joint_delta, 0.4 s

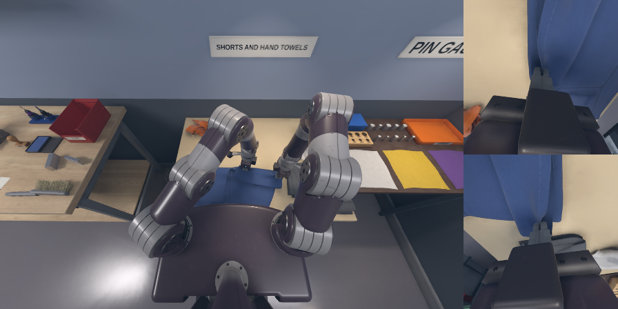R joints 12 34 32 111 1 3 -95, 353 -253 856, 0 0 -100, 99 -14 0, 3. L joints -38 65 -12 103 0 23 -66, 400 -79 858, 0 0 -100, -97 24 0, 4. Torso joints 763. Base. Head 0 58. Camera 11 -2 1624, 53 0 -85, 0 -100 0

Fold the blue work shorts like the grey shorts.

R504476483506498536489503 L502471498518504507508496 B500500500
